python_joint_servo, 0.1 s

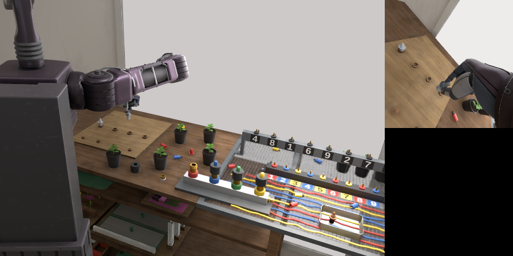R joints 93 48 -114 110 44 -67 94, 533 -190 149, 1 0 -100, 96 -28 1, 4, tips 13 27 104, 13 50 105, 5 37 55, -8 35 49, -18 34 44. Torso joints 761. Base. Camera -842 -345 773, 89 -8 -45, -7 -100 5
arm.servo_j([1.623, 0.842, -1.985, 1.915, 0.768, -1.162, 1.643])
arm.gripper.move(0.004)
arm.move_thumb(0.013, 0.027, 0.104)
arm.move_index(0.013, 0.050, 0.105)
arm.move_middle(0.005, 0.037, 0.055)
arm.move_ring(-0.008, 0.035, 0.049)
arm.move_little(-0.018, 0.034, 0.044)
torso.move(0.761)
base.move(0.000, 0.000, 0.000)

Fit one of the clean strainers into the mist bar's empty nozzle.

arm.servo_j([1.661, 0.954, -1.974, 2.139, 0.756, -1.277, 1.686])
arm.gripper.move(0.000)
arm.move_thumb(0.013, 0.033, 0.102)
arm.move_index(0.014, 0.043, 0.103)
arm.move_middle(0.005, 0.038, 0.055)
arm.move_ring(-0.009, 0.036, 0.048)
